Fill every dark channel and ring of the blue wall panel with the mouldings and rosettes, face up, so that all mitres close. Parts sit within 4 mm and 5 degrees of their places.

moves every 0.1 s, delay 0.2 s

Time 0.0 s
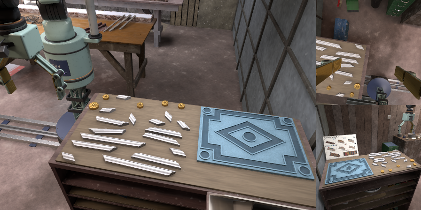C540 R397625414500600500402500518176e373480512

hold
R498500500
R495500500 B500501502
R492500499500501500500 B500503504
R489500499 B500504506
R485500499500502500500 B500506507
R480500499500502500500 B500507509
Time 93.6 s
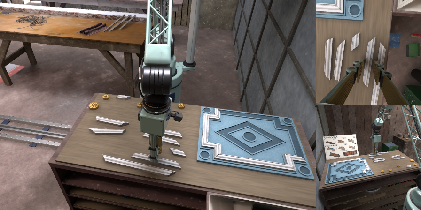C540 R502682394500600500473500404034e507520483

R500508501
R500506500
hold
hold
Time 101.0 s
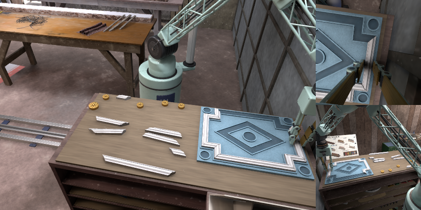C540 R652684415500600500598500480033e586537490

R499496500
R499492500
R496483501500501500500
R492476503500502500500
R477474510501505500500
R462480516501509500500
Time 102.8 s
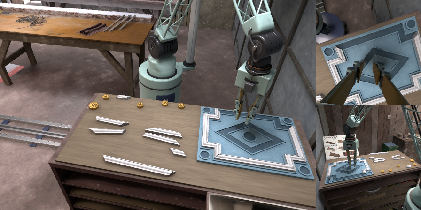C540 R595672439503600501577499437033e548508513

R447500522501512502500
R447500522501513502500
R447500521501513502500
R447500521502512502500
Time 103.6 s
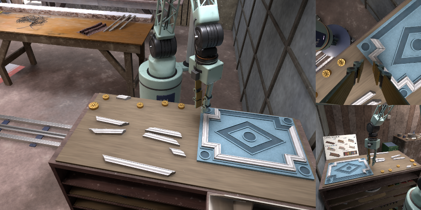C540 R552672457506600502550499414033e525498530

R447500521502512502500
R447500522502513502500
R447500521501513502500
R448500520501512502500
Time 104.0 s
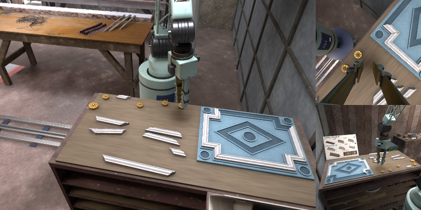C540 R530672466508600501534499406033e516496539

R450501520501512503500
R451501520502511503500
R452500519502511503500
R452500518502511503500
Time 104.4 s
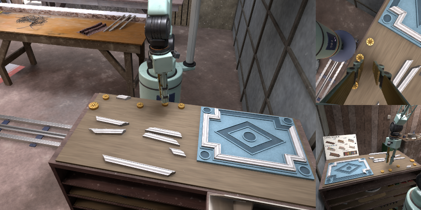C540 R509672475510600500516498401033e509494546

R453500519501511503500
R453500518501511503500
R453500518502511503500
R454501518502511503500
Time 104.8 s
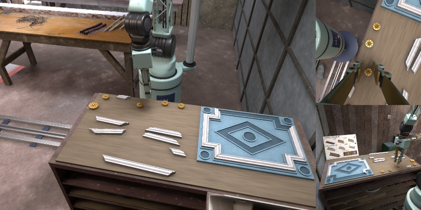C540 R490672483511599499500499400033e504493551

R454501518502510503500
R455504518502510503500
R456509517502510503500
R464515514502508503500
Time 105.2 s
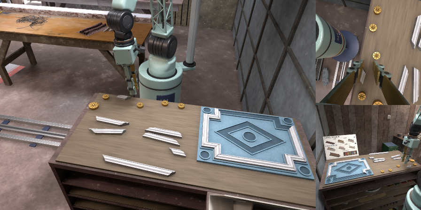C540 R471672491511599497484499401033e499493554

R477520508502505503500
R489518503
R496512501
hold
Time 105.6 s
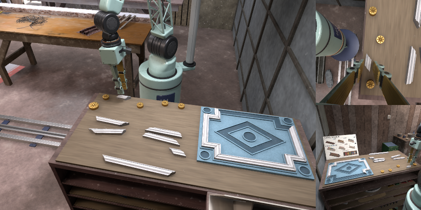C540 R457677497511599496473499404033e490495550

hold
hold
hold
R500501500
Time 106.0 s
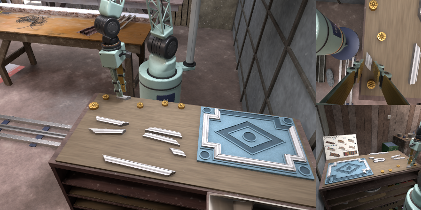C540 R456680497509600498473500404033e488496547

R500506500
R500510500
R501513499
R501512499
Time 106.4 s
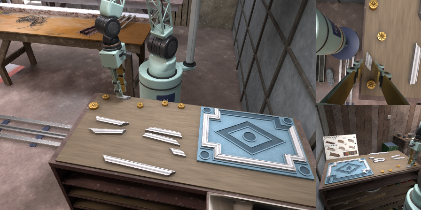C540 R456681497508600498473500404033e488496546

R501509499
R500505500
hold
hold
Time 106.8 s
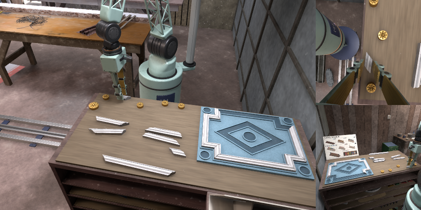C540 R457686497508600498473500404033e484497541

hold
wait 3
R501500500
hold
hold
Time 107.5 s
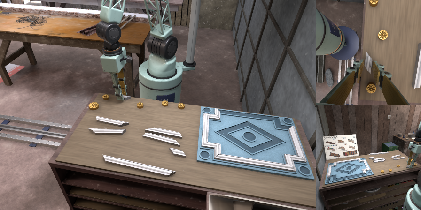C540 R457686497508600498473500404033e484497541

hold
R500500500500500500482
hold
hold
hold
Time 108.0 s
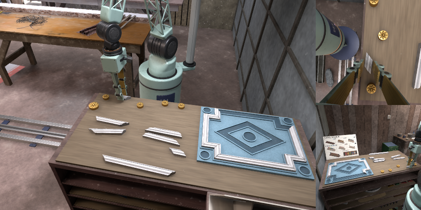C540 R457686497508600498473500404032e484497541

hold
hold
R500499500
R500496500
R500491500
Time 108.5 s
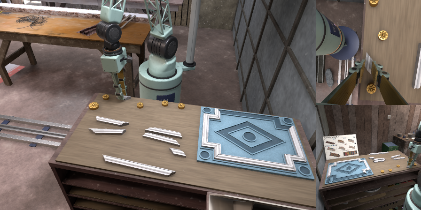C540 R457686497508600498473500404024e484497541

R503481500
R507474498
R522472494
R536476489
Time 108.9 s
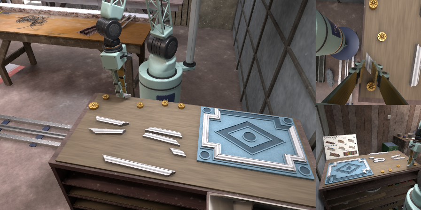C540 R458679496508600498473500404024e490495548

R546484487500499499500
R547492486
R548498486
R549499487
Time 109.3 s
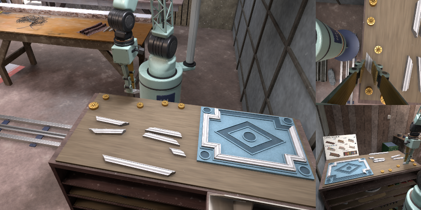C540 R474672491505600499474500404024e502493555

R549500487499499496500
R549500486
R548500486
R548500486
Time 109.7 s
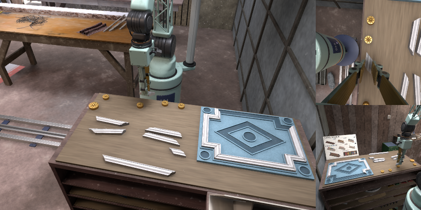C540 R492672486505600499474500403024e506493555

R548500486499499496500
R549500486
R550500486
R551501486
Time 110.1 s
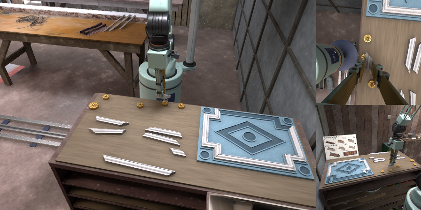C540 R511672480505600499475500403024e510493553

R553501486
R554500485500499496500
R555500485
R555500484500499496500
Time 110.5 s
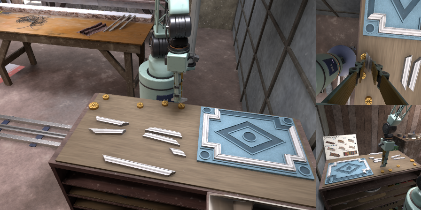C540 R534672474505600498475500403024e517494546

R556501484
R556501484
R556501484500499497500
R556500485
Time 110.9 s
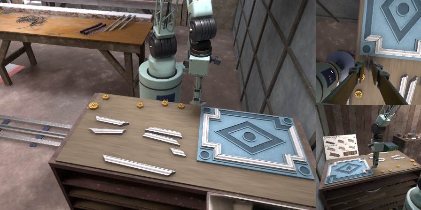C540 R554672467506600498476500403024e523496540

R556500484
R556501484499499497500
R556501484
R556501484
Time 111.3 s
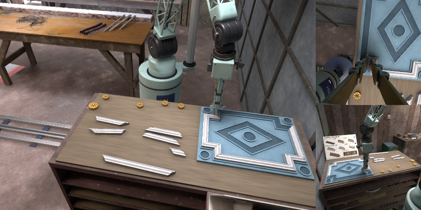C540 R576672461506600499477500403024e534499532

R556500484500499497500
R556501484
R556501484
R556501484
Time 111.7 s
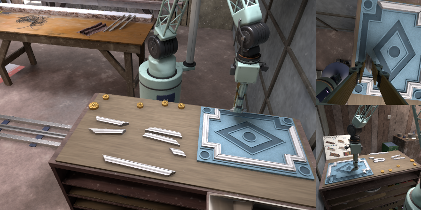C540 R599672454506600499478500402024e545503525

R556501484
R556501484499499497500
R556501484
R554502485
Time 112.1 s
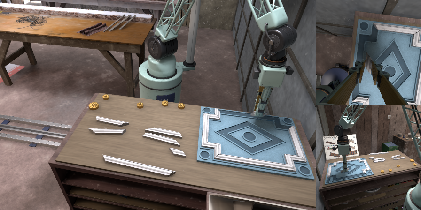C540 R621672447506600499478500402024e558509518

R551505486
R542510488500499498500
R529515491
R516515495
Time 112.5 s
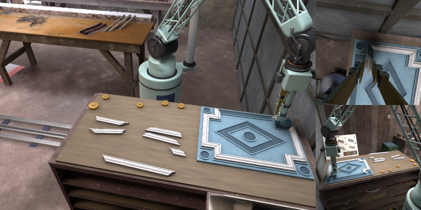C540 R642673441507600499479500402024e571516512

R507511498
hold
R500502500
hold
